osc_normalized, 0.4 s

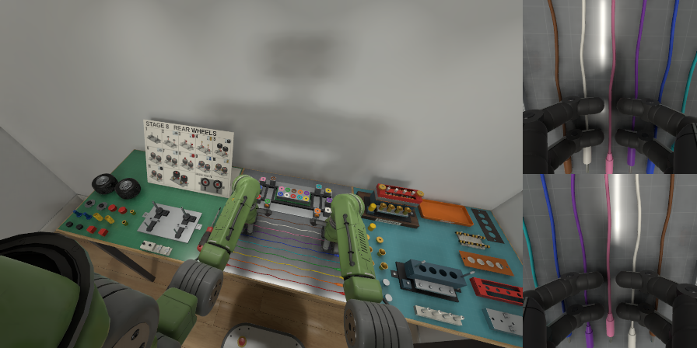R 494 -169 849, 0 0 -100, 100 -2 0, 11, tips 18 -14 130, 18 14 130, -18 14 130, -18 -14 130. L 501 149 850, 0 0 -100, -100 3 0, 12, tips 18 14 130, 18 -14 130, -18 -13 130, -18 14 130. Base. Camera 109 16 1632, 65 14 -75, 21 -98 0

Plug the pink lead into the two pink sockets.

[0.003, 0.002, -0.002, 0.000, 0.000, 0.000, 0.81, 0.000, 0.000, 0.000, 0.000, 0.000, 0.000, 0.000, 0.000, 0.000, 0.000, 0.000, 0.000, 0.000, 0.000, 0.000, 0.000, 0.000, 0.000, 0.82, 0.000, 0.000, 0.000, 0.000, 0.000, 0.000, 0.000, 0.000, 0.000, 0.000, 0.000, 0.000, 0.000, 0.000, 0.000]
